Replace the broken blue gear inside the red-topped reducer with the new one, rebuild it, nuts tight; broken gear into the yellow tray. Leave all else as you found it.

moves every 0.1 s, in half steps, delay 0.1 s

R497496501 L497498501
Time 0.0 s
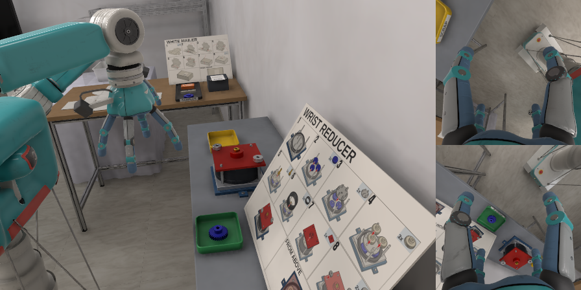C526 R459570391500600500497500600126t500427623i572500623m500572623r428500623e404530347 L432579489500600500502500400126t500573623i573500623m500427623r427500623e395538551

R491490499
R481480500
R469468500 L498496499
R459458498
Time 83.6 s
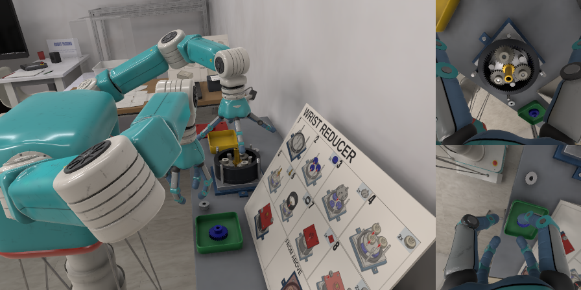C526 R478603401500600500591500459044t500471623i529500623m500529623r472500623e468553330 L506600457500600500599500511126t500605600i603500601m500396600r396500600e465546517

L493532500t500490508i491500508m500511509r511500509
L493542500t500494503i494500504m500505504r505500504
L496548500i499500499m500499498
L498544499t500502496i502500497m500497496
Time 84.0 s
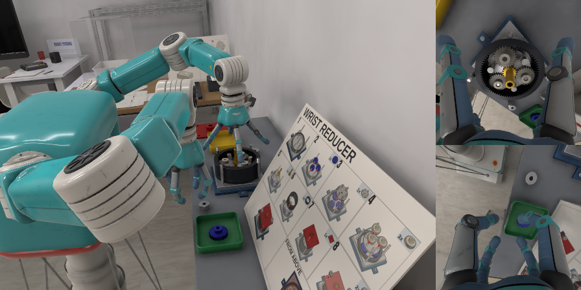C526 R478603402500600500591500459044t500471623i529500623m500529623r472500623e468553330 L505606458500600501599500511126t500590614i591500613m500409613r409500613e466548518

L498534499t500505496i510500491m500490491r490500491
L498518499t500491506i492500505m500508505r508500505
L497504501t500497502i507500493m500493493r493500493
Lt500500499i497500501m500503501r503500501
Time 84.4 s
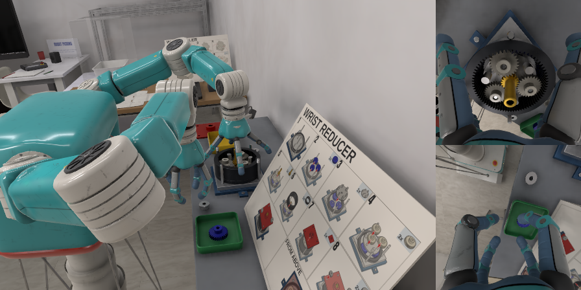C526 R478603401500600500591500459044t500471623i529500623m500529623r472500623e468553330 L505614457500600500599500511126t500593610i593500611m500407611r407500611e467552519

Lt500501499i503500496m500497496r496500496
Li498500500m500502500r502500500
Lt500495504i496500503m500504503r504500503
Lt500499501i499500501m500501501r500500499
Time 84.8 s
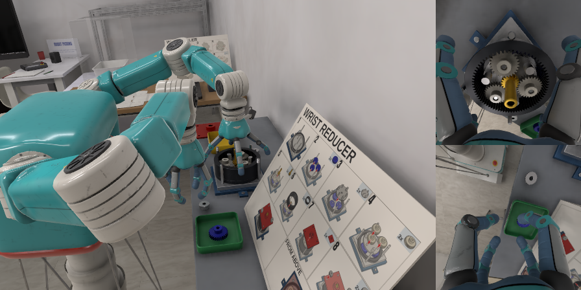C526 R478603401500600500591500459044t500471623i529500623m500529623r472500623e468553330 L505614457500600500599500511126t500590611i591500611m500409611r408500611e467552519

Lt500492506i491500506m500509506r507500505
Lt500488508i490500506m500510506r510500506
Lt500488508i490500506m500510506r512500508
Lt500489506i488500507m500512507r513500508
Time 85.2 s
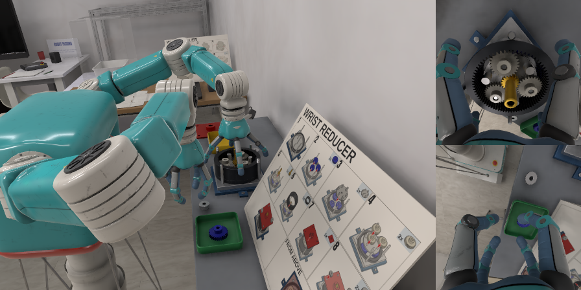C526 R478603401500600500591500459044t500471623i529500623m500529623r472500623e468553330 L505614457500600500599500511126t500583617i585500616m500415616r414500615e467552519

Lt500491504i490500506m500510506r511500506
Lt500497501i490500504m500510504r512500504
Lt500505497i490500502m500510502r511500502
Li488500501m500512501r498500500
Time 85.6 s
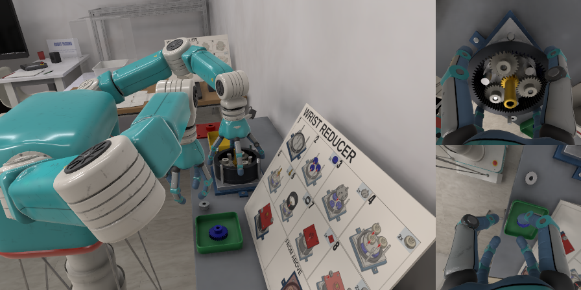C526 R478603401500600500591500459044t500471623i529500623m500529623r472500623e468553330 L505614457500600500599500511126t500574622i573500623m500427623r427500622e467552519

Lt500487504i477500506m500521505r523500506
Lt500470507i453500503m500546502r549500503
Lt500458506i436500495m500563494r568500495
Li435500493
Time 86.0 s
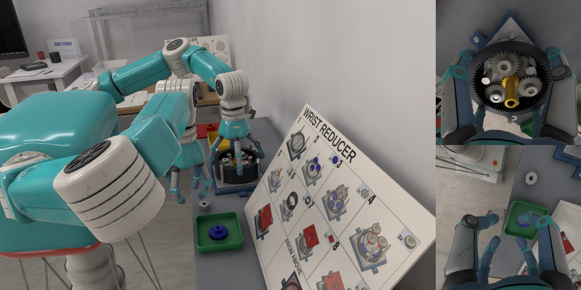C526 R478603401500600500591500459044t500471623i529500623m500529623r472500623e468553330 L505614457500600501599500511126t500574622i568500624m500434624r429500623e467552519

hold
L500482500m500562492
L500462500
L498444499t500460504i437500493
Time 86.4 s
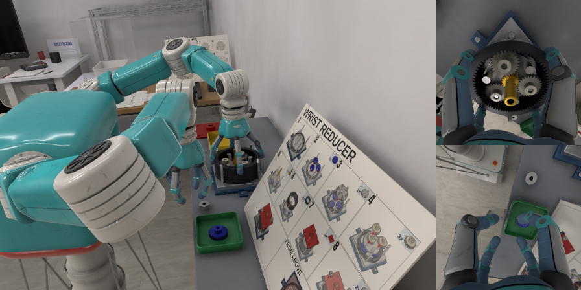C526 R478603402500600500591500459044t500471623i529500623m500529623r472500623e468553330 L505613458499600501599501511126t500574622i568500624m500434624r429500623e467552518

L498436499
L498434499
L499436502
L500438512498500499500
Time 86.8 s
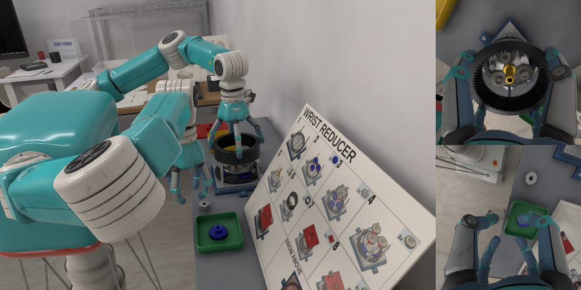C526 R478603402500600500591500459044t500471623i529500623m500529623r472500623e468553330 L505600457500600500599500511126t500574622i568500624m500434624r429500623e465546518

L503438525
L509454555i437499493m501562492r566499494
L514476581
L516496597t500461504i437499493m501562492r566499494
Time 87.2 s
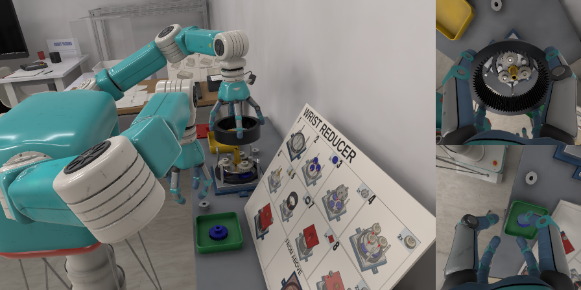C526 R478603401500600500591500459044t500471623i529500623m500529623r472500623e468553330 L507590466500600500599500510126t500574622i568500624m500434624r429500623e463542522

L516504599i437499493m501562492r566499494
L516510599i437499493m501562492r566499494
L516514599i437499493m502562492r566499494e483510562
L516520599i437498493m502562492r566498494e481510558
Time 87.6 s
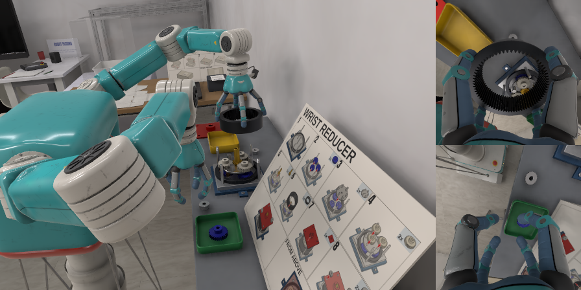C526 R478603401500600500591500459044t500471623i529500623m500529623r472500623e468553330 L511593488500600500599500510126t500574622i568500624m500434624r429500623e460544538

L516520597i437498493m502562492r566498494
L516520597i437498493m502562492r566498494
L516520597i437498493m502562492r566498494
L516520597503500499500i437498493m502562492r567498493
